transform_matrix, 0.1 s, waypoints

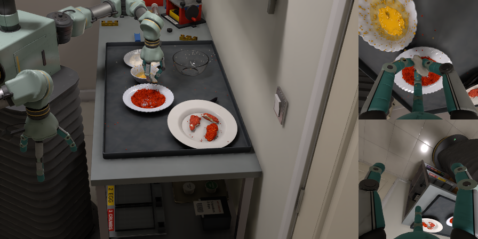R 418 -320 229, 0 0 -100, -50 86 0, 142, tips 0 -82 147, 71 41 147, -71 41 147. L 340 416 86, 0 0 -100, 78 63 0, 18, tips 0 15 148, 15 -9 147, -15 -10 147. Base. Camera 1189 -1067 1108, -35 73 -59, 89 46 3
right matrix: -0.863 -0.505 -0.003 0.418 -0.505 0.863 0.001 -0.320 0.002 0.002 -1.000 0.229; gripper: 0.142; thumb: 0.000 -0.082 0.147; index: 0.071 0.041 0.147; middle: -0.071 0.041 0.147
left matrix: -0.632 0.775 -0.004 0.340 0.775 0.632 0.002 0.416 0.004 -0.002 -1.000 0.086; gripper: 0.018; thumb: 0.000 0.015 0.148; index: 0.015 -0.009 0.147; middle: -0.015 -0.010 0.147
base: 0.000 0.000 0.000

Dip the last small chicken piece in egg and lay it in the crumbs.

right matrix: -0.863 -0.506 -0.005 0.416 -0.506 0.863 0.000 -0.320 0.004 0.002 -1.000 0.229; thumb: 0.000 -0.083 0.147
left matrix: -0.621 0.784 0.002 0.383 0.784 0.621 0.002 0.372 0.000 0.003 -1.000 0.073; gripper: 0.003; thumb: 0.000 0.011 0.146; index: 0.010 -0.006 0.145; middle: -0.011 -0.006 0.145
